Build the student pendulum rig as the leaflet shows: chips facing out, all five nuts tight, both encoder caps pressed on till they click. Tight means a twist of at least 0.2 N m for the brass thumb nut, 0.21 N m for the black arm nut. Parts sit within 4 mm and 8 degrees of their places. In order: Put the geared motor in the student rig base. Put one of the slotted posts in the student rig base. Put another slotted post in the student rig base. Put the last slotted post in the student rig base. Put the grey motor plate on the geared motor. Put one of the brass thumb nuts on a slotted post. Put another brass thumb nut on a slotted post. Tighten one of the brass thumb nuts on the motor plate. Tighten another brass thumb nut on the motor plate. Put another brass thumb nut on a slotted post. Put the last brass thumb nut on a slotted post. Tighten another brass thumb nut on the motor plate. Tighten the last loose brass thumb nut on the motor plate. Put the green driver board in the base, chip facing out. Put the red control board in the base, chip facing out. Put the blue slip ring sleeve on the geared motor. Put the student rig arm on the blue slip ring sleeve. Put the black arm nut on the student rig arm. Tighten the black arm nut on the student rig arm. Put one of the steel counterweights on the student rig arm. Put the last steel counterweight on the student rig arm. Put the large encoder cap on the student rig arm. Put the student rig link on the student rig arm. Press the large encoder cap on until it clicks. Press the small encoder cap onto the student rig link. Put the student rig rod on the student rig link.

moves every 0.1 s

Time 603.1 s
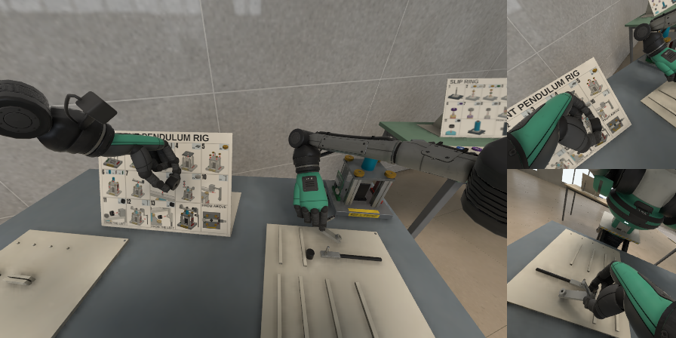C535 R542591319524597490479495402001t515535624i516558625m507544565r490542558l479541552e575531282 L452559321525597493473500404011t515472624i516434625m506456565r490458558l478459552e374530241 E506521

R501471500e500482498
R500476499e498481498
R500486499m500500499r500501499e497487499
hold
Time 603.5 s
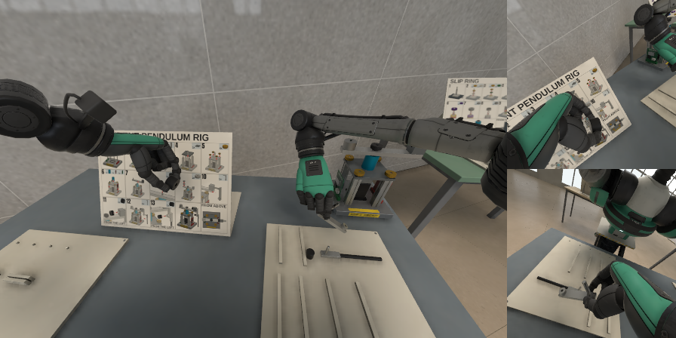C535 R542581319524597490479495402001t515535624i516559625m507545564r490543557l478542551e575523281 L452558321525597493473500404011t515472624i516434625m506456565r490458558l478459552e374530241 E506521

hold
hold
hold
hold
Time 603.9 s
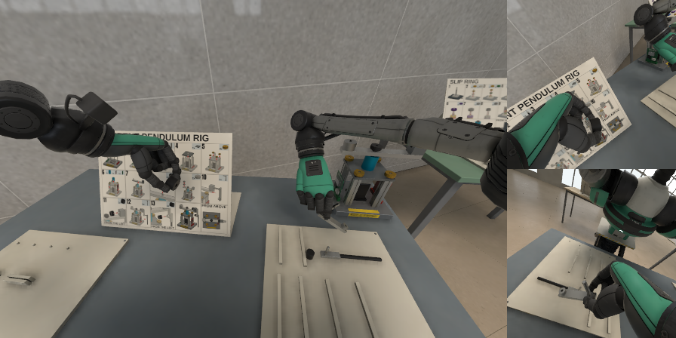C535 R542581319524597490479495402001t515535624i516559625m507545563r490543556l478542551e575523281 L452559321525597493473500404011t515472624i516434625m506456565r490458558l478459552e374531241 E506521

R497502490501501500500
R495505480501503500500
R495506475501504500500
R495506474501504500500
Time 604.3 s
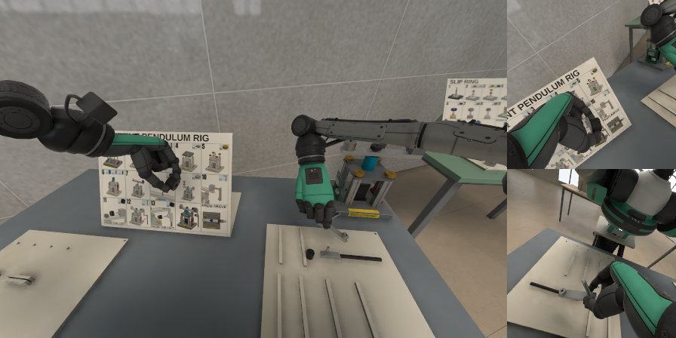C535 R540583312524597491475497403001t515535624i516559625m507545563r490543556l478542551e580523279 L452559321525597493473500404011t515472624i516434625m506456565r490458558l478459552e374531241 E506521

R494506473501504499500e516494492
R494506473501504499500
R494506473501504500500
R494507474501504500500
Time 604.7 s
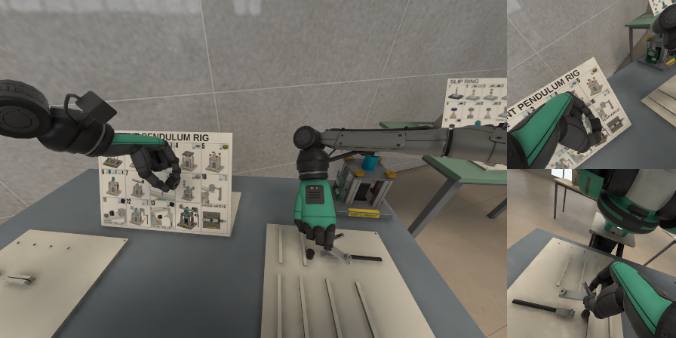C535 R538586301524597491470499405001t515535624i516559625m507545563r490543556l478542551e587521275 L452558321525597493473500404011t515472624i516434625m506456565r490458558l478459552e374530241 E506521

R495508474501504500500
R495510476501504500500e512500493
R495515481501503500500e507501496
R497520488501502500500e502505500
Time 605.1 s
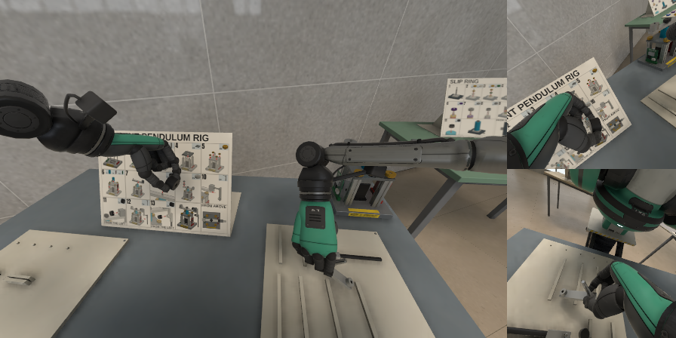C535 R535591291524597492465501406001t515535624i516559625m507545563r490543556l478542551e592521273 L452558321525597493473500404011t515472624i516434625m506456565r490458558l478459552e374531241 E506521

R499520494e501507501
R500518498500501501500e500508502
R500515499
R500514500
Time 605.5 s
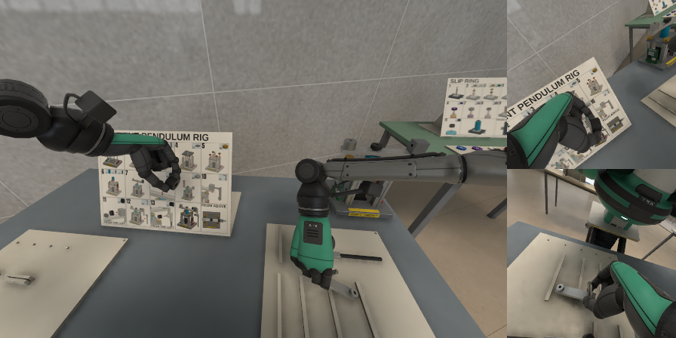C535 R535598290524597492464501407001t515535624i516559625m507545563r490543556l478542551e592524273 L452558321525597493473500404011t515472624i516434625m506456565r490458558l478459552e374530241 E506521

R499511500
R499510500
R500505500
hold
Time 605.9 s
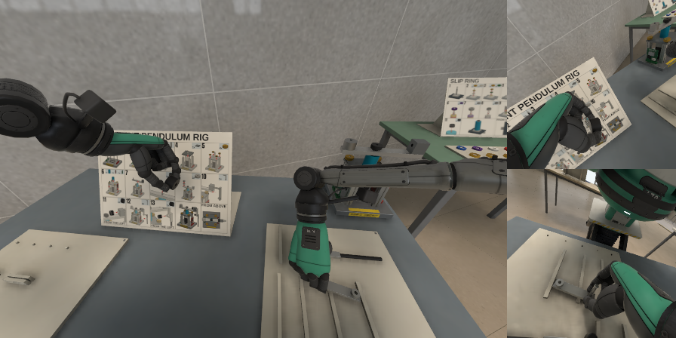C535 R535602290524597492464501407001t515536623i516559625m507545563r490543556l478542551e591527274 L452558321525597493473500404011t515472624i516434625m506456565r490458558l478459552e374530241 E506521

hold
Rt500504499i501495499
Rt500502499i501497499
Rt500499500i500501500m500500502r500499501l500499501
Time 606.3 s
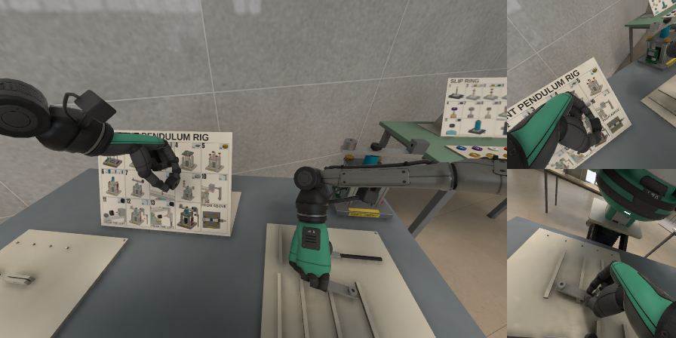C535 R535602290523597492464501407000t516538623i517555624m507545563r490543556l478542551e591527274 L452558321525597493473500404011t515472624i516434625m506456565r490458558l478459552e374530241 E506521

Rt499491501i499509501m500499503r500498505l501499502
Rt499486501i498513501m499499509r500499506l501498507
Rt499488501i498512501m499499506r500499504
Rt500493501r500500502
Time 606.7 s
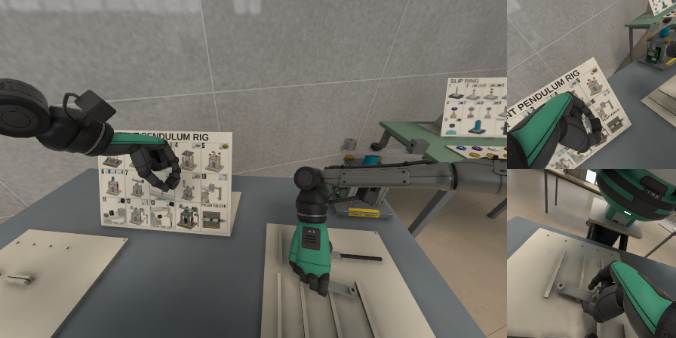C535 R535602290523597492464501407014t515527624i515567625m506544570r490541562l479540557e591527274 L452558321525597493473500404011t515472624i516434625m506456565r490458558l478459552e374530241 E506521

Ri500503500m500500502r500500502l500499502
Ri500501500m500500502
Rm500500502r500500502l500500501
Rm500500502l500500501
Rr500499501
Rr500499501
Rm500500501r500499501
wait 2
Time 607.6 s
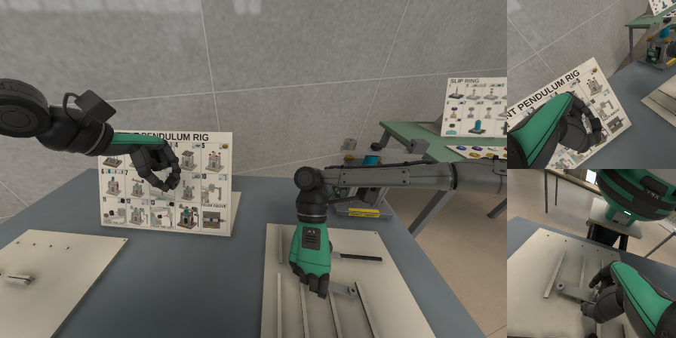C535 R535602290523597492464501407018t515524625i515570625m506543574r490540566l479539560e591527274 L452558321525597493473500404011t515472624i516434625m506456565r490458558l478459552e374530241 E506521

R499500500499499499500t500501500i500499500
R499501501499498499500
R498501501499497499500
R498501501499497499500i500499500
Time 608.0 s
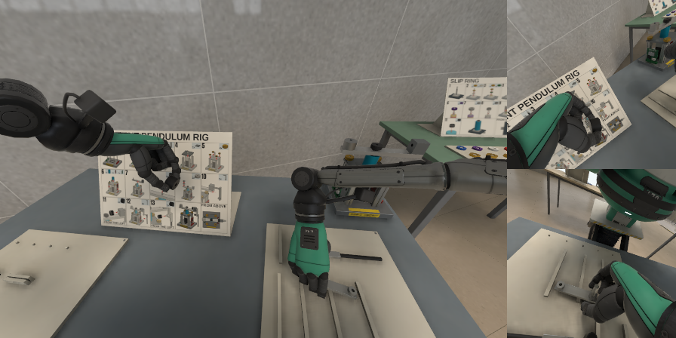C535 R534603290525597492467500406017t515525625i515570625m506543574r490540566l479539560e590527275 L452558321525597493473500404011t515472624i516434625m506456565r490458558l478459552e374530241 E506521

R498501500499497498500
R499501500499497498500
R499501501499498499500
R499501501499498499500
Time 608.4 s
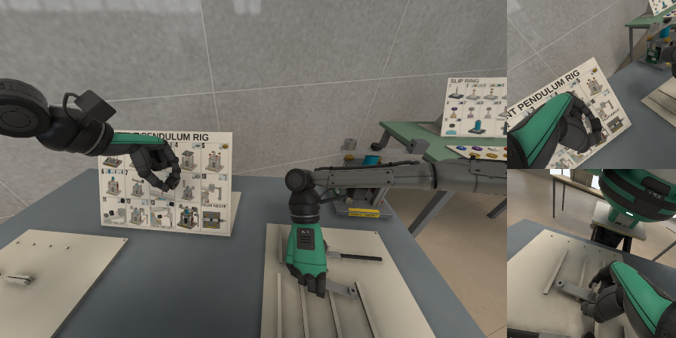C535 R534603290527596491470499405016t515525625i515569625m506543574r490540566l479539560e587528276 L452558321525597493473500404011t515472624i516434625m506456565r490458558l478459552e374530241 E506521

R498501501498497499500
R498501500498497499500
R499500500
hold
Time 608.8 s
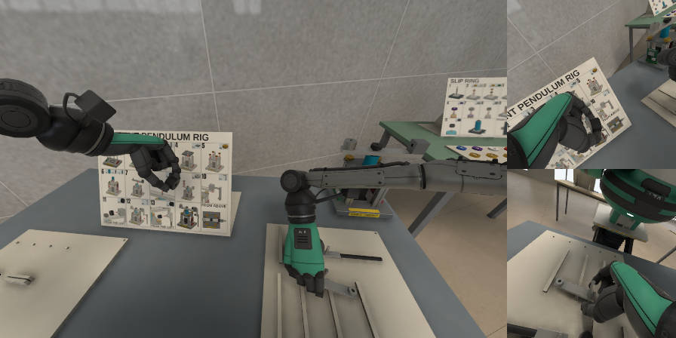C535 R533604291529595490473498404016t515525625i515569625m506543574r490540566l479539560e585528278 L452558321525597493473500404011t515472624i516434625m506456565r490458558l478459552e374530241 E506521

Rt500503500i500497500
Rt500506500i500495500
Ri500495500
Rt500505500i500495500
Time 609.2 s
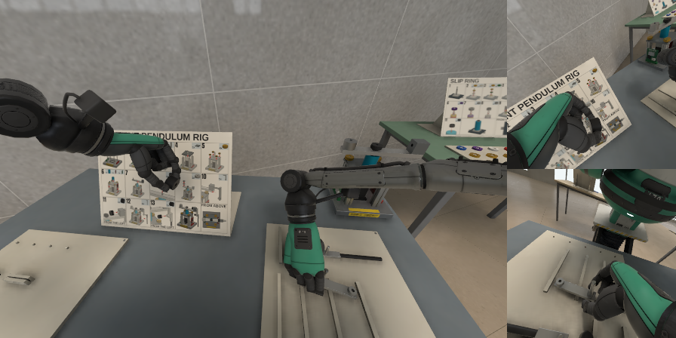C535 R533604291529595490473498404010t515529625i515565626m506543574r490540566l479539560e585528278 L452558321525597493473500404011t515472624i516434625m506456565r490458558l478459552e374530241 E506521

Rt500505500i500495500
Rt500505500i501495500
Rt500501499i500498499
Rt500505498i501494498m500500499r500500499l500500499
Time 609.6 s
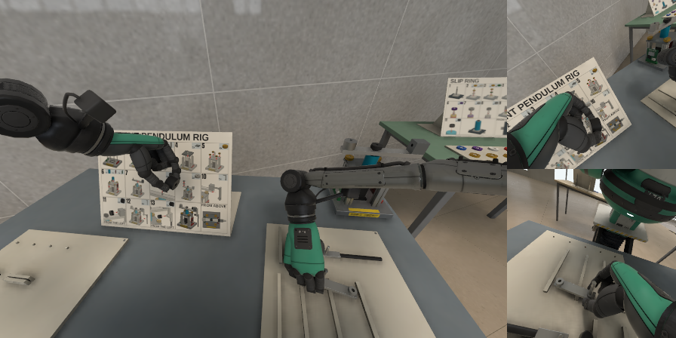C535 R533604291529595490473498404006t515532625i516562626m506543574r490540566l479539560e585528278 L452558321525597493473500404011t515472624i516434625m506456565r490458558l478459552e374530241 E506521

Rt500510497i501490497m500500497r500500497l501500497
Rt501512496i502489496
Rm500500497r500500497l501501497
Ri502489497m500500497r500500497l501500497
